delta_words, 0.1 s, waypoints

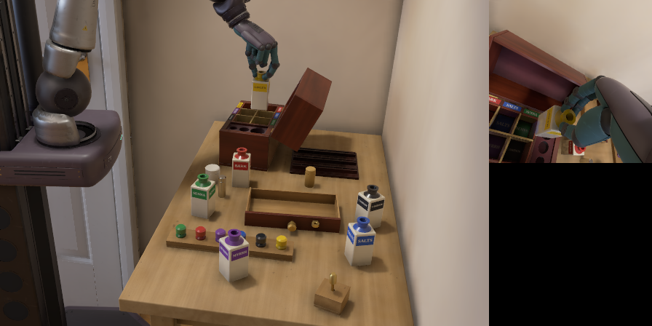R 56 421 1340, 2 100 1, 91 -1 -41, 13, tips 15 32 124, 25 59 125, 6 61 125, -10 43 55, -22 42 51. Base. Camera 667, 1 45 89, 100 -3 0

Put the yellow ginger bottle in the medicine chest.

R left 7 down 9 away 87 ccw 2 close 13t502518493i497490497m500493497r500499500l501498501 B500500500
